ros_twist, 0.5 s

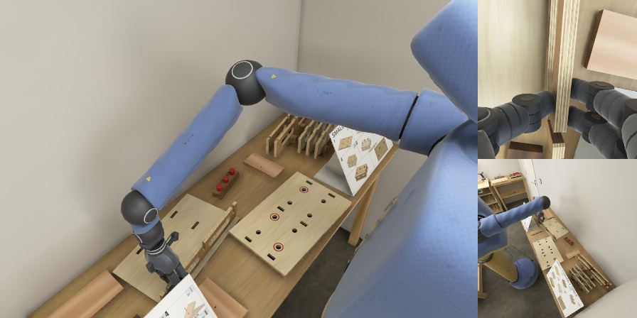R 607 291 97, -7 -2 -100, -97 -25 8, 6, tips 0 -13 176, 15 16 178, -15 15 178. Base. Camera 45 472 1083, 56 -49 -67, -70 -72 -5

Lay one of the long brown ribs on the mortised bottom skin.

twist: {linear: {x: 0.016, y: 0.005, z: -0.001}, angular: {x: 0.00, y: 0.00, z: 0.00}}
gripper: {position: 0.000}
thumb: {thumb_x: 0.000, thumb_y: 0.000, thumb_z: 0.000}
index: {index_x: 0.000, index_y: 0.000, index_z: 0.000}
middle: {middle_x: 0.000, middle_y: 0.000, middle_z: 0.000}
cmd_vel: {linear: {x: 0.000, y: 0.000}, angular: {z: 0.000}}
